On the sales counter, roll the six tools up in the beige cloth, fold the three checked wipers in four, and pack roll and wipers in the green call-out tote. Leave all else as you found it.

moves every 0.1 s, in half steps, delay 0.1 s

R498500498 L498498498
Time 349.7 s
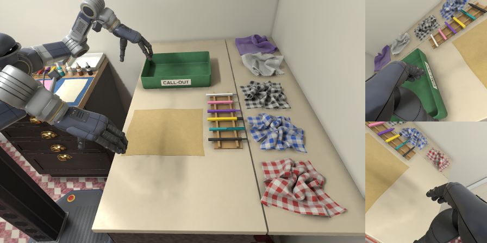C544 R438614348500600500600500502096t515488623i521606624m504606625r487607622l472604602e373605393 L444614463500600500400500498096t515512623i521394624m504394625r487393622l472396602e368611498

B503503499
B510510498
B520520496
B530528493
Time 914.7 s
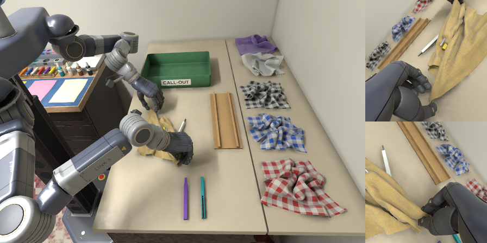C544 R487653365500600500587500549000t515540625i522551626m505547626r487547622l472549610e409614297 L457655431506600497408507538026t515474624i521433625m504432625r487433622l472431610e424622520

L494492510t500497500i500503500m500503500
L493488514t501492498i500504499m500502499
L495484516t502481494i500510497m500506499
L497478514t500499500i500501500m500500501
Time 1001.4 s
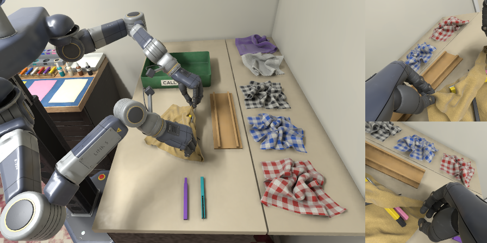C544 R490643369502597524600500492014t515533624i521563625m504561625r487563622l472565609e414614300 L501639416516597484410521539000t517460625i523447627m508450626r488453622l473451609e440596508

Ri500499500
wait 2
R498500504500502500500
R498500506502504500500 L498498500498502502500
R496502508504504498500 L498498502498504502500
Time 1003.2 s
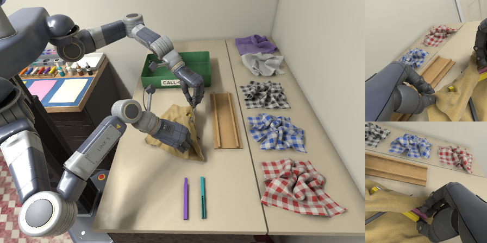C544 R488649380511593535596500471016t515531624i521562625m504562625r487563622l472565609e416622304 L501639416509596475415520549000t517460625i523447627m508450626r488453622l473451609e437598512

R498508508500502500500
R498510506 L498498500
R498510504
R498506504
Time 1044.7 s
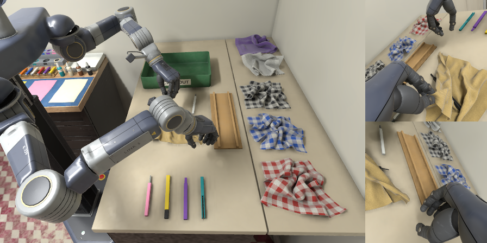C544 R503642371500600499574500568022t515528624i521565626m504566625r487566622l472568609e424605306 L476637425497598481415507552000t517460625i523447627m508450626r488453622l473451609e427594523

Le500498500
hold
hold
hold
hold
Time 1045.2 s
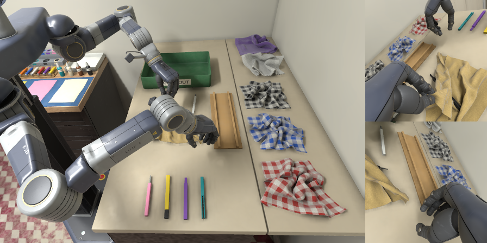C544 R503642371500600499573501568022t515528624i521565626m504566625r487566622l472568609e424605306 L476638426496598481415507552000t517460625i523447627m508450626r488453622l473451609e427593523

hold
hold
R498498498
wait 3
R496500508500498500500t500502500i499498500r500497500l500497500 L496498500498500498500
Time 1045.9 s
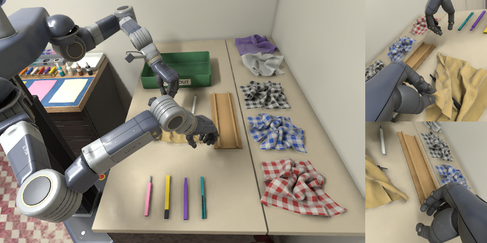C544 R503642370500600499573501568022t515528624i521565626m504566625r487566622l472568609e424605306 L476638425496598481415507552000t517460625i523447627m508450626r488453622l473451609e427593523

R495500518500494500500t501509498i499495498m500498499 L496498500496498494500
R495502530500490498500t500502500i500498500m500499500 L494500502492494490500
R495504538502488498500t501509498i500495499m500497500 L494502504488492488500
R492504550502482500500t499498501i500501501e523498523 L494502504487492483500
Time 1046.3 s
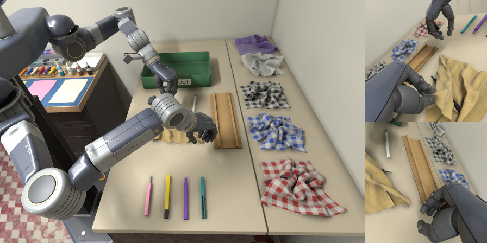C544 R503643376501600500568500573015t516533623i521562625m504565625r487563622l472565609e426606308 L476638425504597476414516549000t517460625i523447627m508450626r488453622l473451609e424596525

R492504558500480500500t500503500i500498500m500499500e527500529 L492502506485490479500
R492504562500478500500t500510497i500495498m500497499e529504533 L490504504483488479500
R490506562500478500500t500497500i500501500m500499500 L490502502483488479500
R492506560500478500500t499495501 L492502502485490481500
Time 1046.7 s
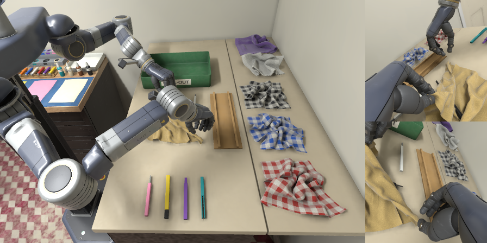C544 R501644388500600500557500582006t516539622i521558624m504562624r487563621l472565609e431606313 L475638426519592466414532539000t517460625i523447627m508450626r488453622l473451609e419605529

R492506560500478500500m500501501 L494500502487492483500
R492508556500480500500 L496500502490494488500
R492510552502482500500 L496500500494496492500
R492514544502484500500e517508531
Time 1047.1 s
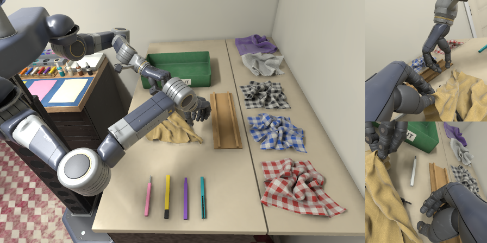C544 R500646401500600500543500590015t515532624i521562625m504562625r487563621l472565609e437608322 L475638426531586460416545531000t517460625i523447627m508450626r488453622l473451609e412619529

R495518534500486498500e513504525
R495520526500488498500
R495520522500492500500
R495520518500494500500
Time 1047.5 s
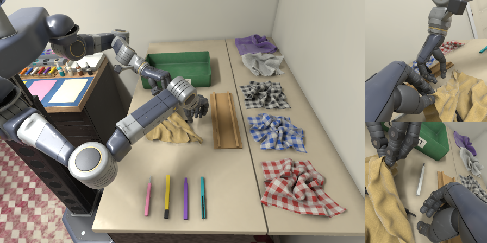C544 R499650408500600500534500594016t515532624i521562625m504563625r487563621l472565609e440609327 L474638426532586459416546530000t517460625i523447627m508450626r488453622l473451609e412621529

R495520514500494500500 L498498500
R496520510
R496516506
R496514502
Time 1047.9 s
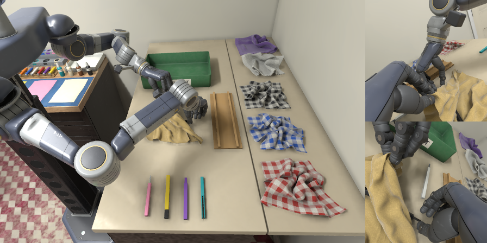C544 R499655411500600500530500595016t515532624i521562625m504563625r487563621l472565609e440612330 L475638426532586459416546531000t517460625i523447627m508450626r488453622l473451609e412621529

R496510500500498498500
R498506498
R498504498
hold
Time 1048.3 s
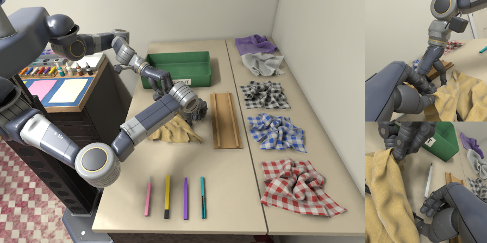C544 R499657412501600500530500596016t515532624i521562625m504563625r487563621l472565609e440614330 L475638426532586459416546531000t517460625i523447627m508450626r488453622l473451609e412621529

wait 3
R496498500
R492498500502500502500
R490498498
R490498498
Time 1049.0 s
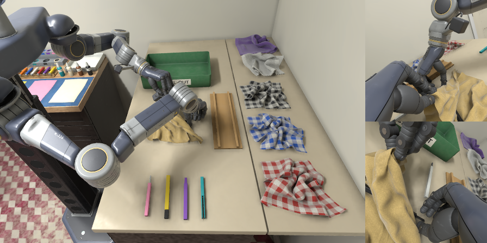C544 R498657412500600501530499596016t515532624i521562625m504563625r487563621l472565609e440614330 L475638426532586459416546531000t517460625i523447627m508450626r488453622l473451609e412621529

R488498500
R486498501
R486498503
R486500503e500494496
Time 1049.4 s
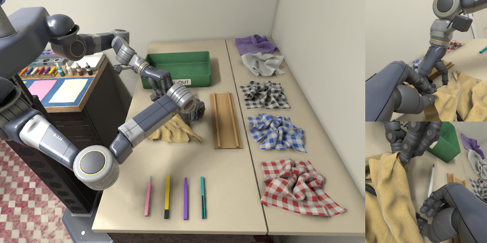C544 R496657412500600501530499596016t515532624i521562625m504563625r487563621l472565609e439615329 L475638426532586459416546531000t517460625i523447627m508450626r488453622l473451609e412621529

R486500503
R486498501
R486498501
R488498502
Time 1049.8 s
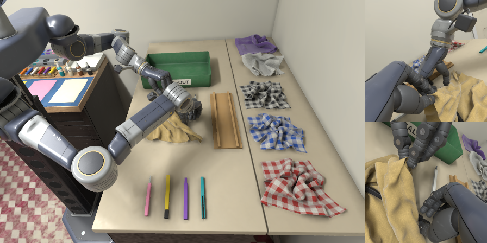C544 R493657412500600501530499596016t515532624i521562625m504563625r487563621l472565609e439614327 L475638426532586459416546531000t517460625i523447627m508450626r488453622l473451609e412621529

R490498502
R490498502
R490500500
R492500498
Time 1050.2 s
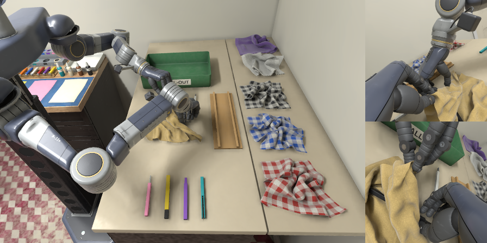C544 R491657413500600501530499596016t515532624i521562625m504563625r487563621l472565609e438614327 L475638426532586459416546531000t517460625i523447627m508450626r488453622l473451609e412621529

hold
R496498500
hold
hold
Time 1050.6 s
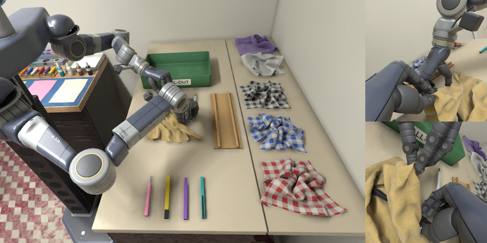C544 R490657413500600501530499596016t515532624i521562625m504563625r487563621l472565609e438614326 L475638426532586459416546531000t517460625i523447627m508450626r488453622l473451609e412621529

hold
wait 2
R496500500
R494500500498500500500
R492500500
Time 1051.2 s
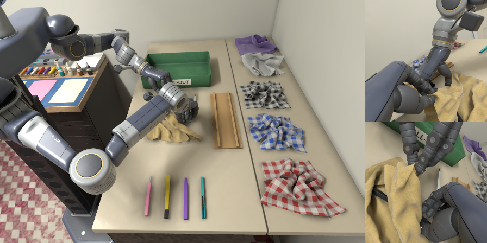C544 R490657413500600501530500596016t515532624i521562625m504563625r487563621l472565609e438614326 L475638426532586459416546531000t517460625i523447627m508450626r488453622l473451609e412621529

hold
R494500500
hold
hold
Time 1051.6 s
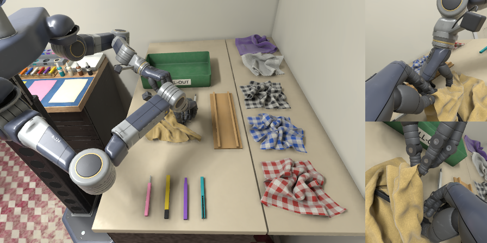C544 R489657413500600500530500596016t515532624i521562625m504563625r487563621l472565609e438614326 L475638426532586459416546531000t517460625i523447627m508450626r488453622l473451609e412621529

hold
Rt500505500i500496500m500495500r500495500l500495500
hold
Ri500496500m500495500r500495500l500495500
Rt500501500i501500500m500499500r500495500l500495500
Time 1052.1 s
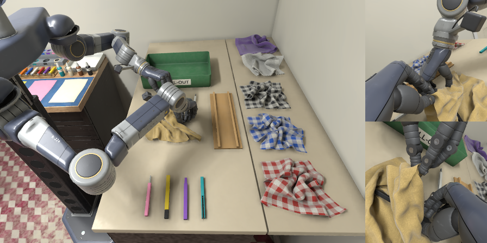C544 R489657413500600500530500596010t515534624i521560625m504560626r487559622l472562609e438614326 L475638426532586459416546531000t517460625i523447627m508450626r488453622l473451609e412621529

Rt501510497i500495498m500497498r500495500l500495500
Rt502519493i499491497m500494497
Rt503524491i499488496m500493497
Rt502521491
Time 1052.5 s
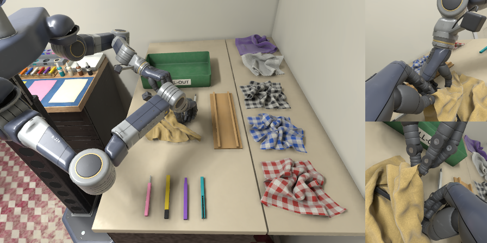C544 R489657413500600500530500596007t515537624i521558625m504559625r487554622l472556609e438614326 L475638426532586459416546531000t517460625i523447627m508450626r488453622l473451609e412621529

Rt501509497i500494498m500497499
Rt501508497m500495498r500499500l501499500
Rt501509496i500493497
Rt501505498i500495498m500496498
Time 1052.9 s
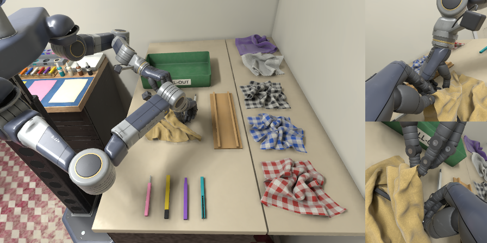C544 R489657413500600500530500596000t515544622i521556624m504557625r487553622l472555609e438614326 L474638426532586459416546531000t517460625i523447627m508450626r488453622l473451609e412621529

Rt500500501i500498499m501498499l500499500
Ri500499500
hold
hold
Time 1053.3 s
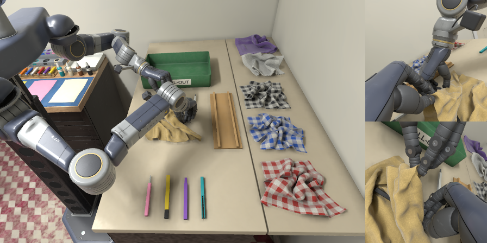C544 R489657413500600500530500596000t515543623i521556624m504557625r487552622l473554609e438614326 L474638426532586459416546531000t517460625i523447627m508450626r488453622l473451609e412621529

Ri500498499m500497499r500499500
Rl500499500
Rt500502499
Ri499498500
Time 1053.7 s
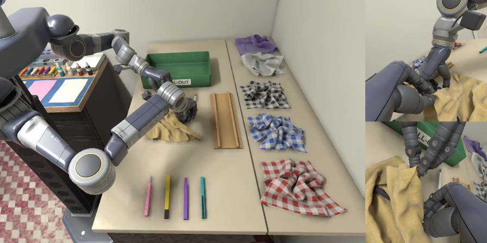C544 R489657413500600500530500596000t515542623i521556624m504557625r487552622l472554609e438614326 L474638426532586459416546531000t517460625i523447627m508450626r488453622l473451609e412621529

hold
hold
hold
hold
